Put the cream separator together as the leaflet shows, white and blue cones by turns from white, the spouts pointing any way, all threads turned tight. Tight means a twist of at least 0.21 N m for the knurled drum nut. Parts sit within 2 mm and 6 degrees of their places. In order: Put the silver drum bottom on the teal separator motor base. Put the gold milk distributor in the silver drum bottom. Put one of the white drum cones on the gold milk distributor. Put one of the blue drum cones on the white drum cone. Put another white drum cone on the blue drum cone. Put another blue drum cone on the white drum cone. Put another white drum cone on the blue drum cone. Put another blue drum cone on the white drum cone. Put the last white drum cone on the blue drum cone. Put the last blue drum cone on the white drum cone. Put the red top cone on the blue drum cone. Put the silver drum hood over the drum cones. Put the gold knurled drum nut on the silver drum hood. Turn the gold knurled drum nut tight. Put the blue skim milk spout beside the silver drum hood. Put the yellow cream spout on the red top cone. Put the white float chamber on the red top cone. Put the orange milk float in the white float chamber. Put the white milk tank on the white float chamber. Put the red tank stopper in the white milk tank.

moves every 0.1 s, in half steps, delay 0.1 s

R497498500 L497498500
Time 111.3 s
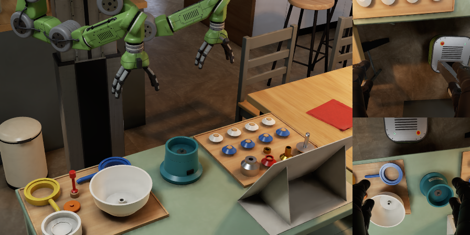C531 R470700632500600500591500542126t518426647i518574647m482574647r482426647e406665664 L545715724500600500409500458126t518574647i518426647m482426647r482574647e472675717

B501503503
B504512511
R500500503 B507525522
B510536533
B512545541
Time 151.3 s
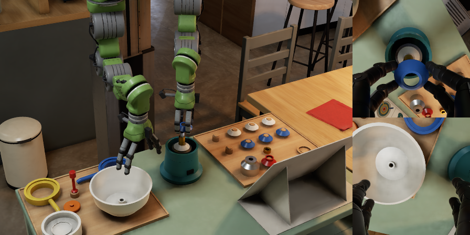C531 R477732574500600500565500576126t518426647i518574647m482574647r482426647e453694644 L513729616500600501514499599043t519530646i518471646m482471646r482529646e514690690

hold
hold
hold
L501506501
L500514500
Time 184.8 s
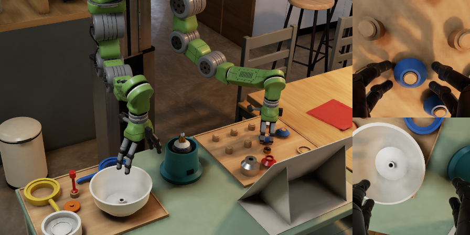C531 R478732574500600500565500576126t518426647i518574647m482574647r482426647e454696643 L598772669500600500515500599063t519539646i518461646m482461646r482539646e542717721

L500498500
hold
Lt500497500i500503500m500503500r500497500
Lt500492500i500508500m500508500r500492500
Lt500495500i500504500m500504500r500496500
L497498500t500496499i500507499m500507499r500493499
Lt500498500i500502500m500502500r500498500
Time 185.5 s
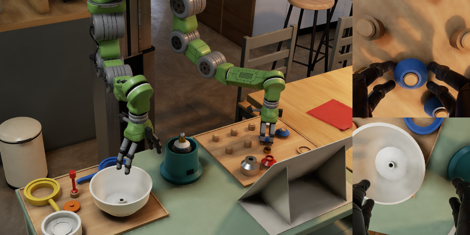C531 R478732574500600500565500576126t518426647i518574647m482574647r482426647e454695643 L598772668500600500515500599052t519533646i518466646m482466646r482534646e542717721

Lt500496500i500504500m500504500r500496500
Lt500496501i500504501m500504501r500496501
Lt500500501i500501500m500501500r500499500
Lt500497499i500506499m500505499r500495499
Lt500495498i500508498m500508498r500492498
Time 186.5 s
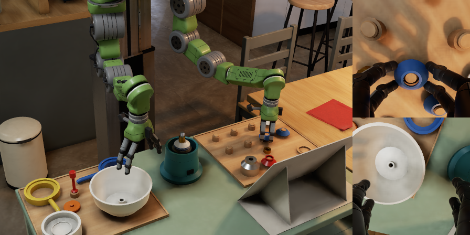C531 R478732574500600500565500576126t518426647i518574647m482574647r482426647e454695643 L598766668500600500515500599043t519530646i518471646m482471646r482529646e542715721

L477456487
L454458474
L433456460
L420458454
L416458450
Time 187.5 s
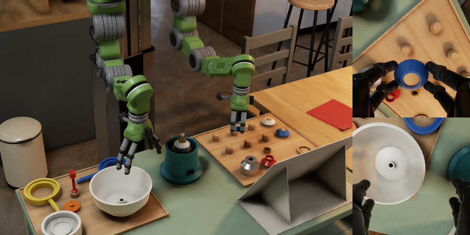C531 R478732574500600500565500576126t518426647i518574647m482574647r482426647e454695643 L561744646501600500515500599043t519530646i518471646m482471646r482529646e530706712

L416458450
L417458451
L417458451
L417458451
L417458451
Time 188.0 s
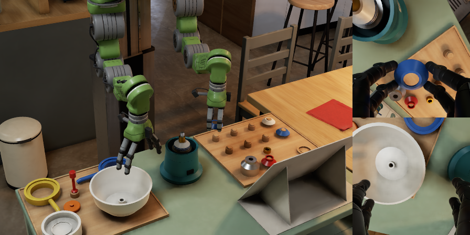C531 R477732574500600500565500576126t518426647i518574647m482574647r482426647e454695643 L536732630501600501515499599043t519530646i518471646m482471646r482529646e523698702

L416458450
L417464451
L424480455
L435496462
L451510474
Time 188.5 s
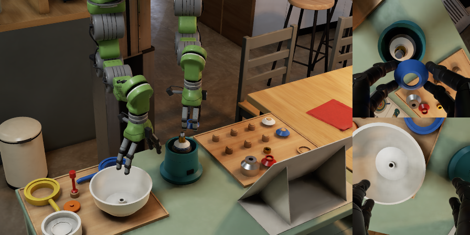C531 R477732574500600500565500576126t518426647i518574647m482574647r482426647e454696643 L517727618501600501515499599043t519530646i518471646m482471646r482529646e515691690

L468518484
L487514493
L497504500
hold
hold
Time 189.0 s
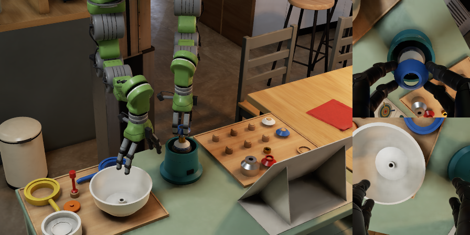C531 R478732574500600500565500576126t518426647i518574647m482574647r482426647e454695643 L512729616500600500515500599043t519530646i518471646m482471646r482529646e514694688

L500504503
L500512503
L500528503e502518504
L502542504e500522508
L502550504e499526510
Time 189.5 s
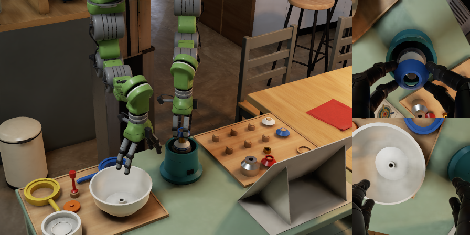C531 R477732574500600500565500576126t518426647i518574647m482574647r482426647e454696643 L512735616500600500515500599043t519530646i518471646m482471646r482529646e514698689

L500546503
L500536503
L500522503
L499510504
hold
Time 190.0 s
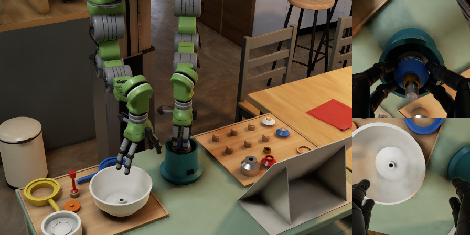C531 R477732574500600500565500576126t518426647i518574647m482574647r482426647e454696643 L512744616500600500515500599043t519530646i518471646m482471646r482529646e514703690

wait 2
Lt500498500i500503500m500503500r500497500
Lt500501500i500501500m500501500r500499500
Li500499500m500499500r500501500
Lt500502500i500498500m500498500r500502500
Lt500502500i500498500m500498500r500502500
Lt500503500i500497500m500497500r500503500
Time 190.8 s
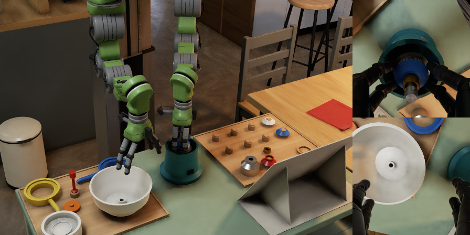C531 R477732574500600500565500576126t518426647i518574647m482574647r482426647e454696643 L512744616500600500515500599048t519532646i518468646m482469646r482531646e514703690

Lt500507500i500493500m500493500r500507500
L501494501i500493500m500493500r500507500
L501476501
L502454504
L505438510
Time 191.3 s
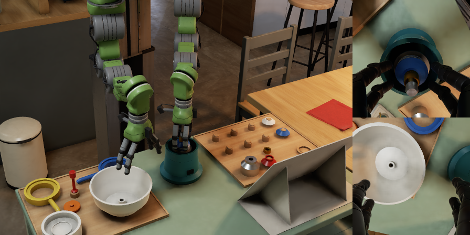C531 R477732574500600500565500576126t518426647i518574647m482574647r482426647e454696643 L512739616500600500515500599061t519539646i518461646m482462646r482539646e514700689

L512432514
L528442529
L546458545
L562486560
L572510569
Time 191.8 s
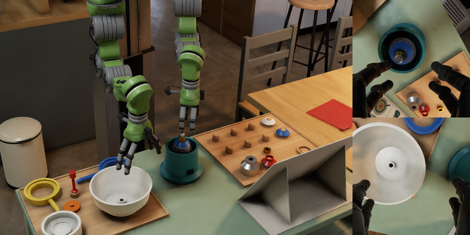C531 R477732574500600500564499576126t518426647i518574647m482574647r482426647e454696643 L522727624500600499515501599062t519539646i518461646m482461646r482539646e518692697

L577526573
L580532573e524512563
L580534573e520516561
L578534575
L578536575
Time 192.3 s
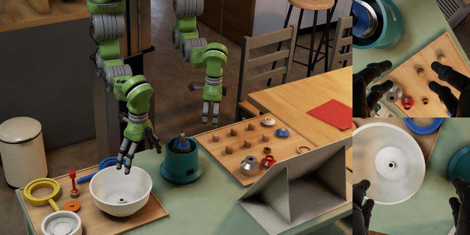C531 R477732574500600500565499576126t518426647i518574647m482574647r482426647e454696643 L543735643500600499515501599062t519539646i518461646m482461646r482539646e524698714

L580536573
L578536575
L578536575
L578534575
L578536575
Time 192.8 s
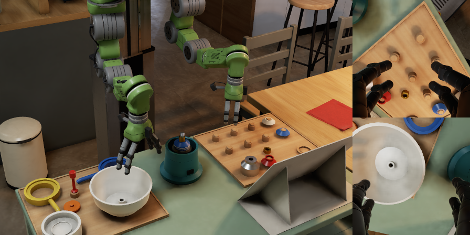C531 R478732574500600500565500576126t518426647i518574647m482574647r482426647e454696643 L564744663499600499515501599062t519539646i518461646m482461646r482539646e526704726

L578534575
L578534575
L577534573
L577534573
L577534573
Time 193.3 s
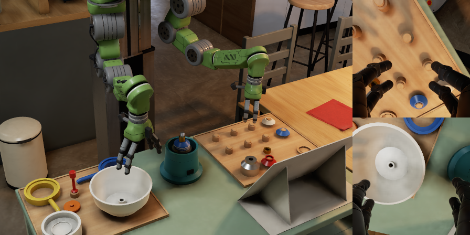C531 R478732574500600500565500576126t518426647i518574647m482574647r482426647e454696643 L586753682499600500515501599062t519539646i518461646m482461646r482539646e530709732

L577534573
L575534569
L569536564
L549538547
L528538529
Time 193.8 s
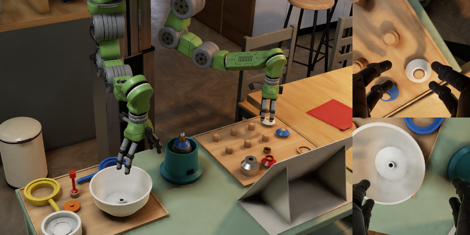C531 R478732574500600500565500576126t518426647i518574647m482574647r482426647e454696643 L604763699499600500515500599062t519539646i518461646m482461646r482539646e537713734

L512542514
L503542506
L501526501
Le497514500
L499500501
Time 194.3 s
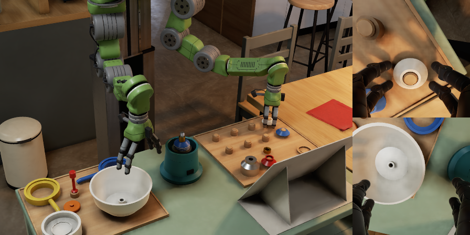C531 R478732574500600500565500576126t518426647i518574647m482574647r482426647e454696643 L606771700500600500515500599062t519539646i518461646m482461646r482539646e537717734

hold
hold
hold
L497498500
hold
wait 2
